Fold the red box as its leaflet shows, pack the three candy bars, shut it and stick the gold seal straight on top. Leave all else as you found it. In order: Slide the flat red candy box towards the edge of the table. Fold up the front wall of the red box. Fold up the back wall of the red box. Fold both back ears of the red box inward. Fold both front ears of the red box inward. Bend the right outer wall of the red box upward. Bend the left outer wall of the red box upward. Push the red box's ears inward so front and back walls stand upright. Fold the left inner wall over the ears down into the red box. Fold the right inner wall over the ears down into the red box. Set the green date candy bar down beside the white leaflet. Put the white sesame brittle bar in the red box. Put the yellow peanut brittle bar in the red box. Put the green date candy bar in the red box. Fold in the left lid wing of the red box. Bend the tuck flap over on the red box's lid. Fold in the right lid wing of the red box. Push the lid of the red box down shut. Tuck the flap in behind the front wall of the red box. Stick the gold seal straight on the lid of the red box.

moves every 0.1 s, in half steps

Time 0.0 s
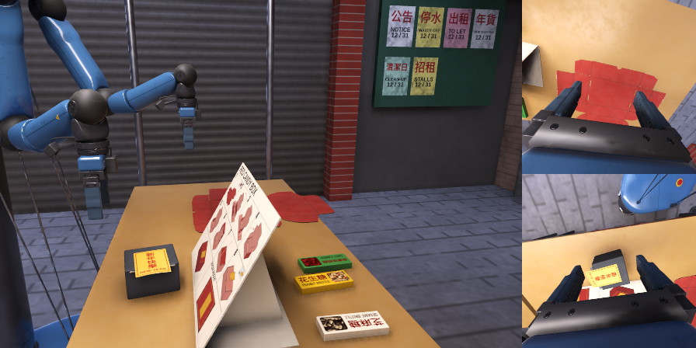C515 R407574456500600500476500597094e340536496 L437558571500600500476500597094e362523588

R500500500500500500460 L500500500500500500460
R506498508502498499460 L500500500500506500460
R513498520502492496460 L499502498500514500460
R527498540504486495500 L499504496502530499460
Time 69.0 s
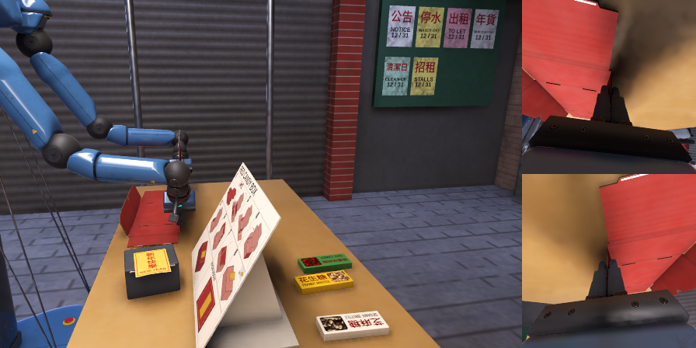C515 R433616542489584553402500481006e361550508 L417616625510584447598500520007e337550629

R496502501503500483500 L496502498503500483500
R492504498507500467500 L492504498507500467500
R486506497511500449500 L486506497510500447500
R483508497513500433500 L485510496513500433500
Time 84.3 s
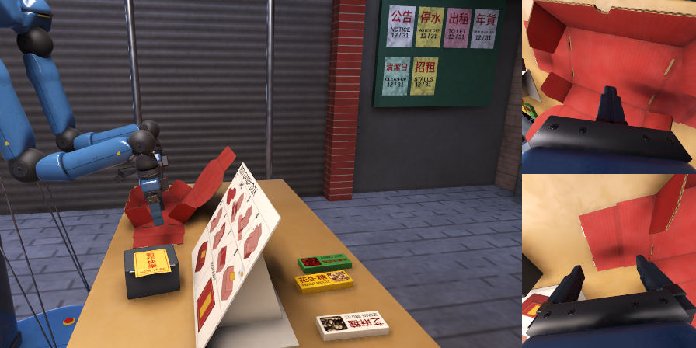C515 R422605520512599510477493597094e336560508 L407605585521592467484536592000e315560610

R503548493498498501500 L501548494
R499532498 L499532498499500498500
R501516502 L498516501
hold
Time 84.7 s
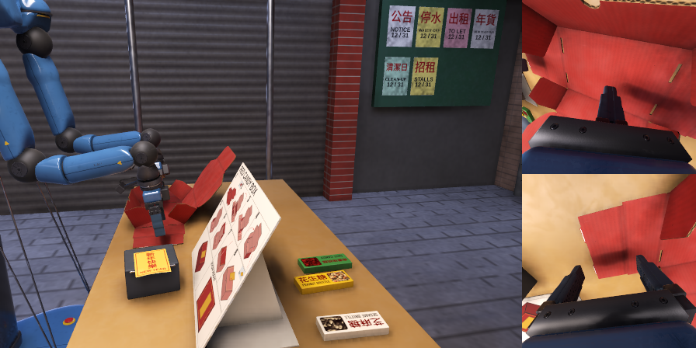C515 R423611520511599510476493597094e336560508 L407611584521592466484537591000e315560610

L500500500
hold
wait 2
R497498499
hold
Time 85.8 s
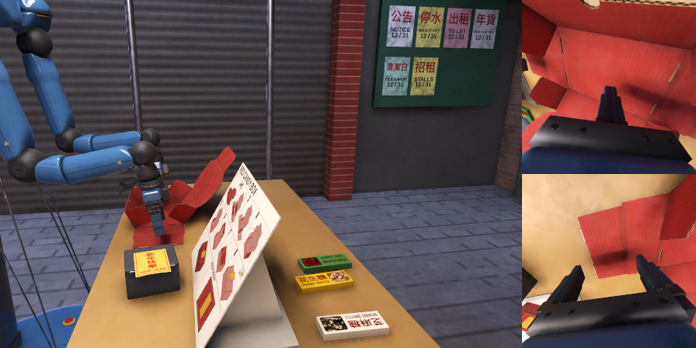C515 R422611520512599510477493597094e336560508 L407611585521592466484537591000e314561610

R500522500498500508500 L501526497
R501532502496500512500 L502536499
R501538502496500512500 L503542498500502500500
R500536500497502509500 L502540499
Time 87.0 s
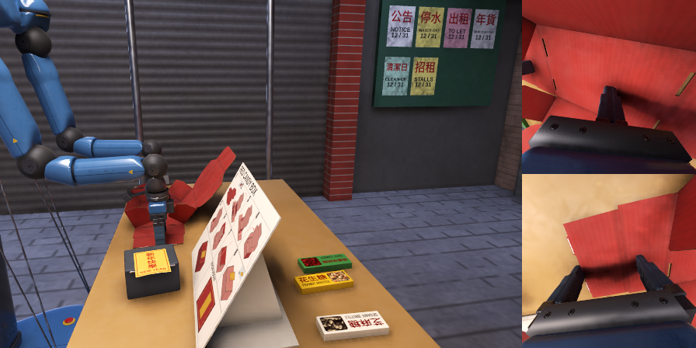C515 R422622523501600506478495597094e342558510 L407622584521592466485538591000e316560610

R498488516508498502500
R498480516511498502500
R498474516514500500500
R498470516521500498500
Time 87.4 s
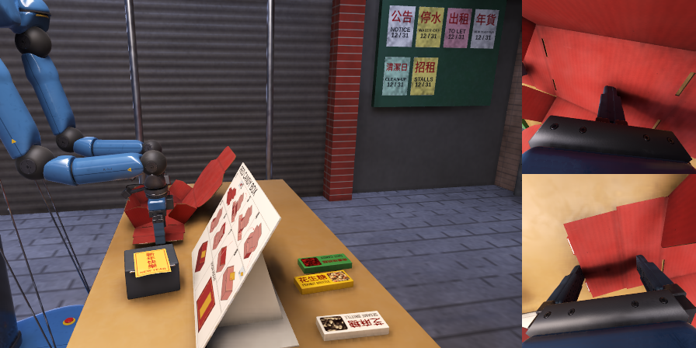C515 R421618523501599511478490597094e342559509 L407622584521592466485537592000e316560610

R498464516522498497500
R498460516520498494500
R498456518519498492500
R497448524518498495500
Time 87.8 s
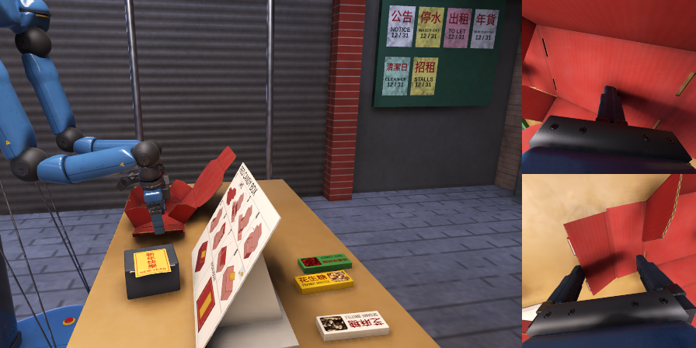C515 R421609526506597524476478595094e338560508 L407622584521592466485538591000e316560610

R496444527515498497500
R495446535504500495500
R492448546494500492500
R490450557489502491500
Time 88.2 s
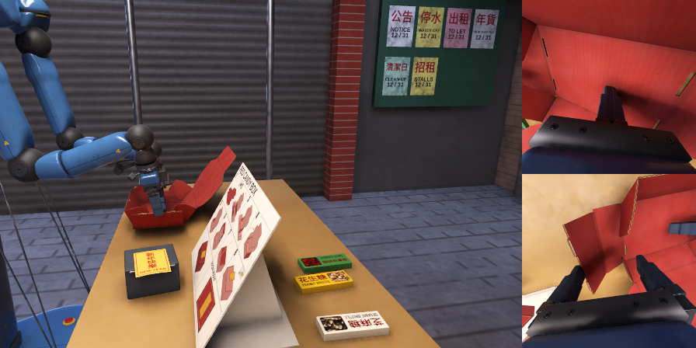C515 R419597533510596526475477594094e336560509 L407622584521592466485538591000e316560610

R490458564484502491491
R491478566481502493500
R492500563482504495482
R493526558489502495500
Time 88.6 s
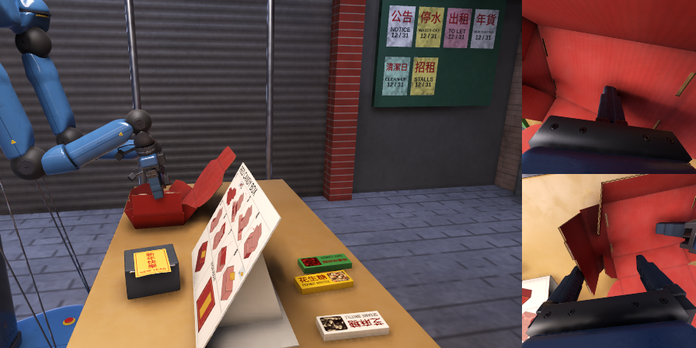C515 R416591546517598512476492597094e336560514 L407622584521592466485538591000e316560610

R494546552498500497476
R492552549502500499500
R494548548
R492538546
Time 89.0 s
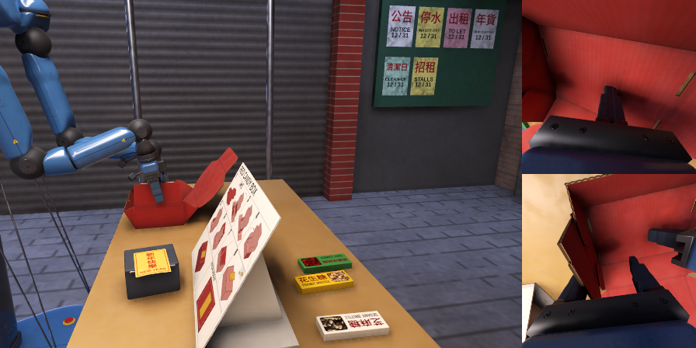C515 R414601557519598510477494597070e333560516 L407622584521592466485538591000e316560610

R494528545
R495524539
R498518530
R502508511
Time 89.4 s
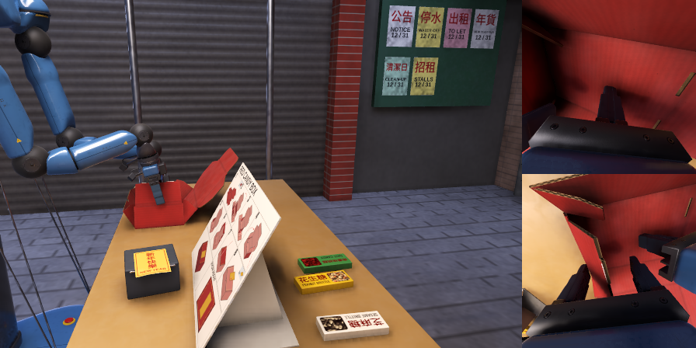C515 R412604564519598509477496597072e334560518 L407622584521592466485537592000e316560610

R506500494
R512480471
R518458447
R521446431
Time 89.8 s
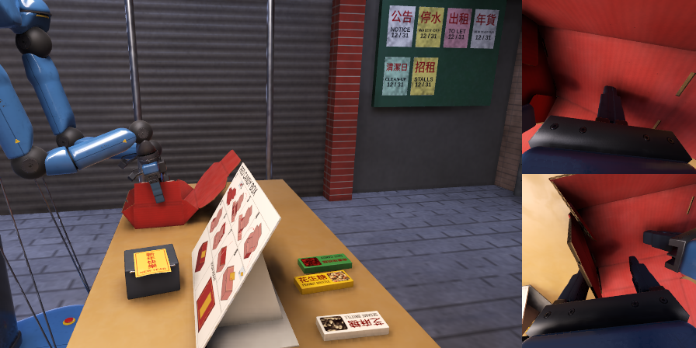C515 R413599558519598511476494597070e334560516 L407622584521592465485538591000e316560610

R521444423
R521448421502500499500
R521456428501500497500 L500518500
R514474459501500497500 L500508500
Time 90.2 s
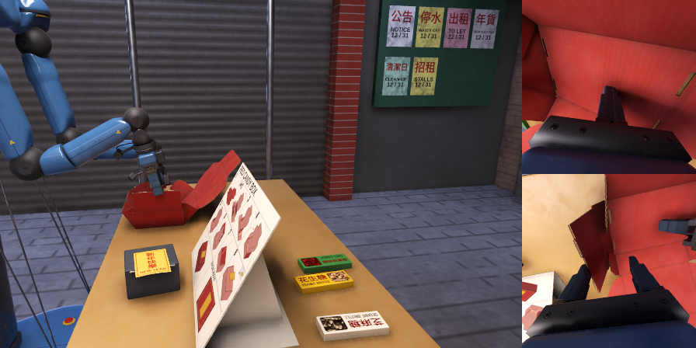C515 R417588541520597512476493597070e335560513 L407622584521592466485538591000e316560610

R506488498502500496460 L500490500
R495494525505498497460 L500458500
R491496540507498500460 L500426500
R486504551511498502500 L496410508503500501500
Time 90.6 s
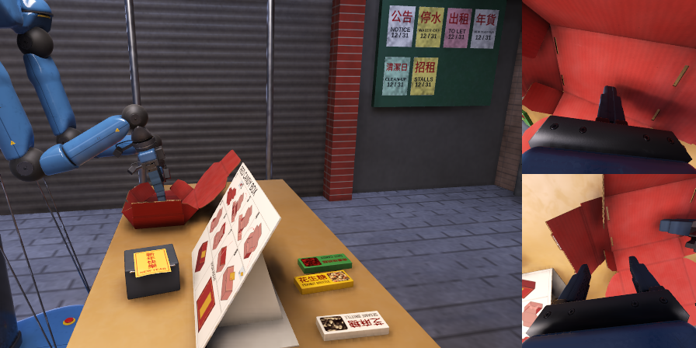C515 R417586545521596516475490596070e334561513 L407613584521592466485537592000e315560610

R484512559515496504500 L493410522506498501540
R486522558516496506460 L491428544508498502540
R487530557516496509460 L488450568512498504540
R486538555515496512470 L483472593518498505540
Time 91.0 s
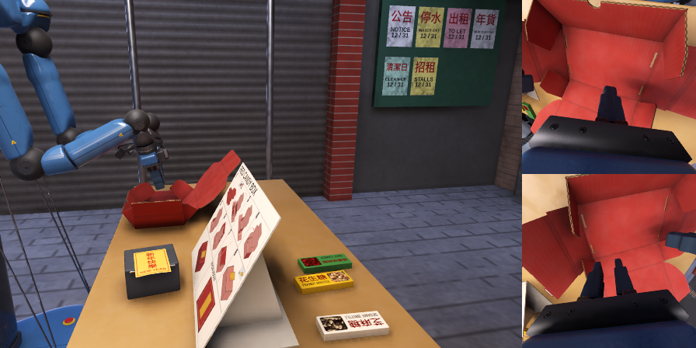C515 R414591558516595527473478594016e334561514 L405597593520594473483531594005e315560612

R486542551515498512500 L478488611521498505540
R487544545512498511500 L474498616523496506540
R488548539512498511500 L475506613523496506540
R491552530510498508500 L477522602518498505540
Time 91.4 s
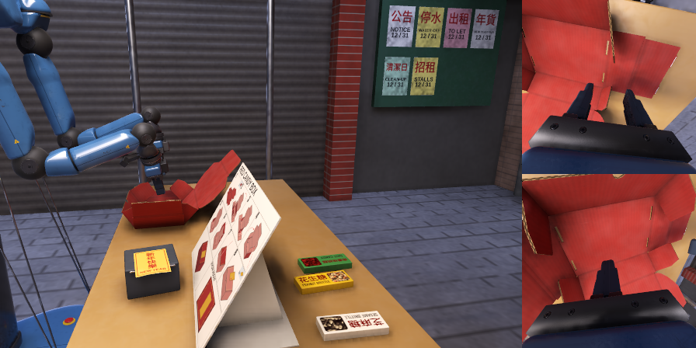C515 R411601568507593536474466591000e335560515 L400596618517598489480515597062e314561615

R493554519506498506500 L480542588515498504532
R497552509 L485556568
R498546504 L489560548506500501500
R498534501 L491550530
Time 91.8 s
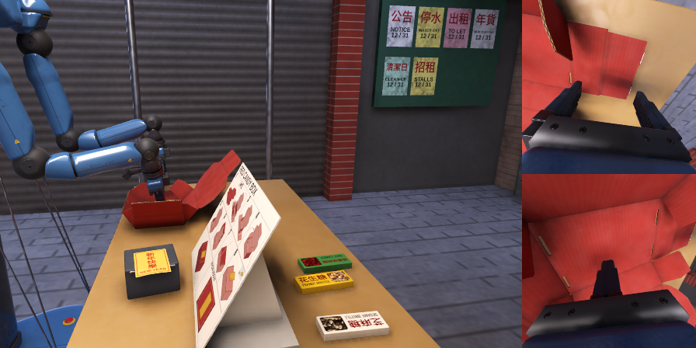C515 R410612571504592539475463589000e335560515 L397607634515599495479508598094e312561617

R500520500 L494534516
R502508499 L497516507
R502502499
hold
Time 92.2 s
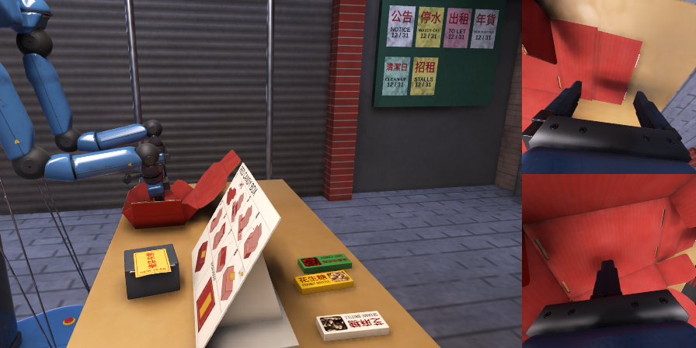C515 R410615571505592539475463589000e335560515 L396611636515599496479507598094e311561617

L500500500
R497500499 L500502500
R498506501 L500510500499500503500
R498516504 L498522501498500508500
R498524504 L499532503498500511500
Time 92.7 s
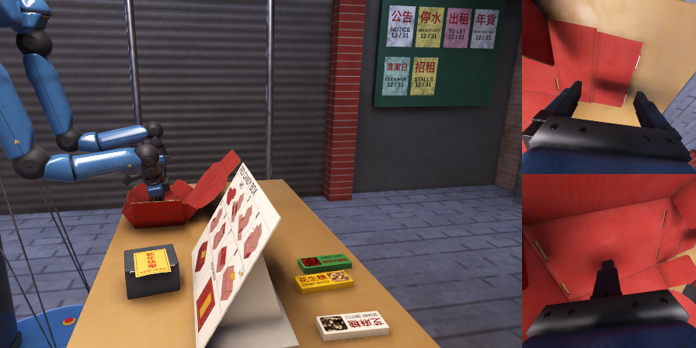C515 R410617571504592539475463589000e335560515 L396614636512599496479507598094e312561617

R499528503 L499538503496500512500
R498528501 L498536501498500511500
R498524501 L500530500498500508500
R498518501 L501518497
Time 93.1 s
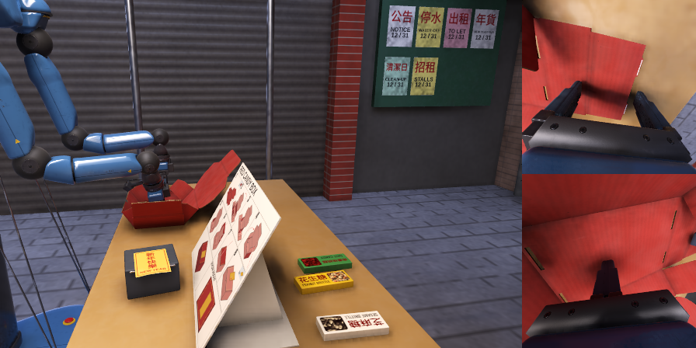C515 R410622572505592539474463589000e335560516 L396622636504600494478507597094e317560619

R498520501 L501510497
L503508491
L505508482
L507506474
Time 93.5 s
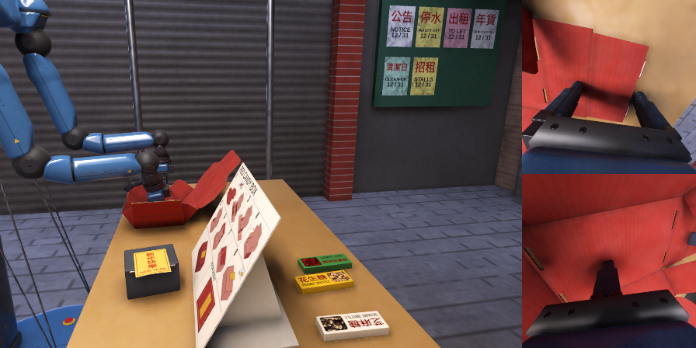C515 R410622572505592539474463589000e335560516 L396622635503600495479505598094e317559618

R498520501501500502500 L508504476
L506498484493498500500
L504490485489500498500
L504480485488502496500
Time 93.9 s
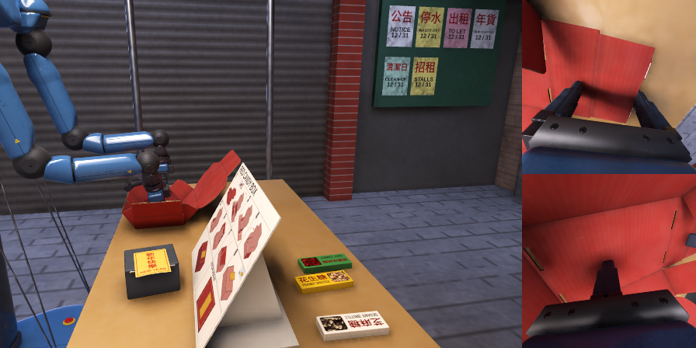C515 R410622571504592539474463589000e335560516 L396621633504600494478507597094e317560618

L504474485486502493500
L504470485483500490500
L504464485482502488500
R497520502500500500500 L503460483484502487500
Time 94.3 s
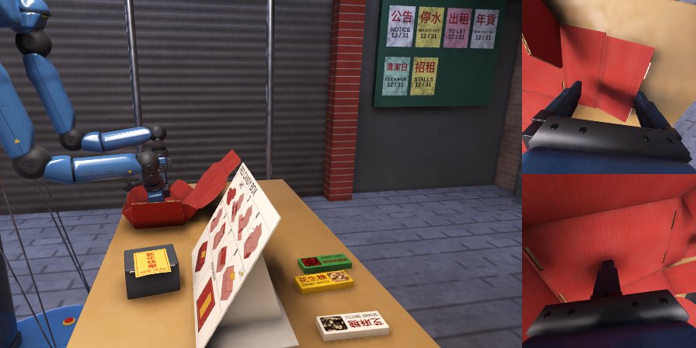C515 R410622571504592540474463589000e335560516 L397614632510598485479517596094e314560618

R498520501 L505456482486502486500
L504448478487502487500
R498520501 L507444471489502491500
L510444464498502494500
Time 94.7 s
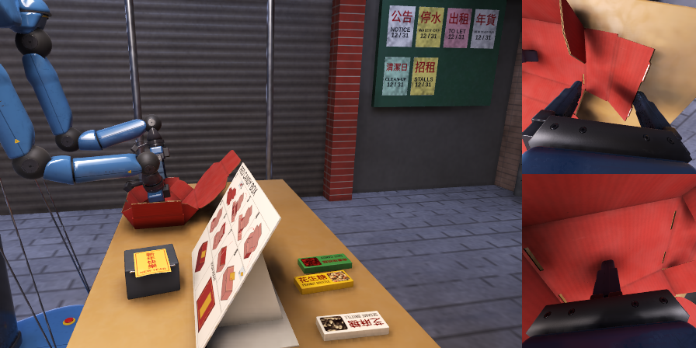C515 R410622571504592540474463589000e335560516 L397603628519595477482526595094e311561618

L513448455508500497500
L516452446515498497500
L518458437518498498491
L520476436520496501500
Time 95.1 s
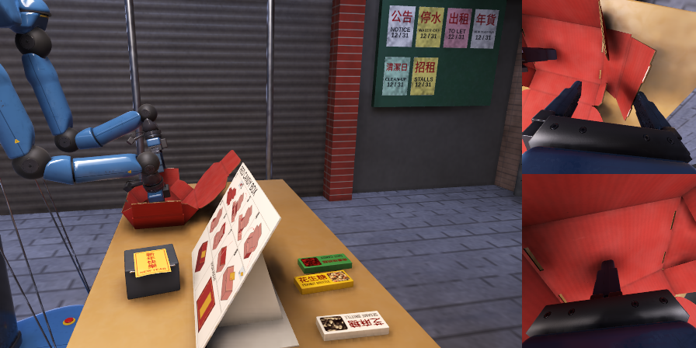C515 R410622571504592540474462589000e335560516 L400592616522597488481516597094e312561614

L519498439518496502482
L518526444510498501500
L515546451503500498476
L513546458
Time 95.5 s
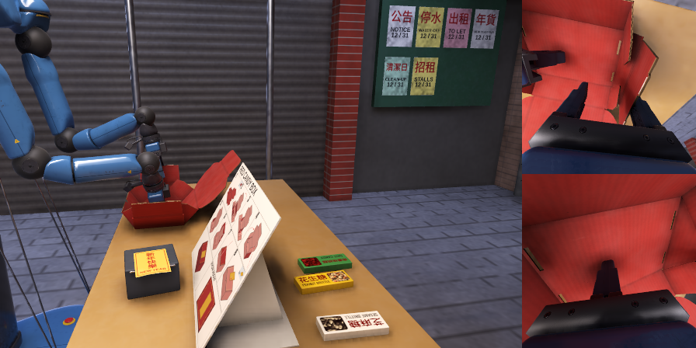C515 R410622571504592540474462589000e335560516 L403596604522598499479506598070e314561611

L511538466
L509524474
L507512486
L501500512
